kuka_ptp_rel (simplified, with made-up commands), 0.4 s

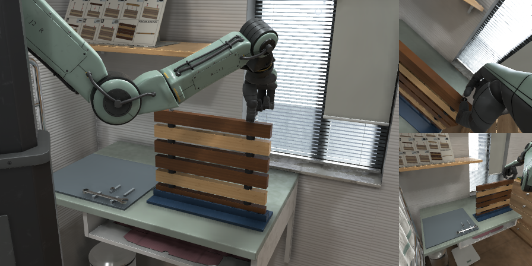R joints 93 35 82 30 -93 -48, 160 -643 1042, 0 0 -100, 80 -61 0, 6, tips 23 36 129, 25 70 131, 8 54 86, -13 49 76. Torso joints 751. Base. Camera -745 -151 1342, 89 -33 -31, -34 -94 1

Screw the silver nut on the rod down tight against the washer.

GRIP(0.2)
SET_thumb({thumb_x -8.8, thumb_y 4.9, thumb_z 0.0})
SET_index({index_x 8.6, index_y -4.0, index_z 0.2})
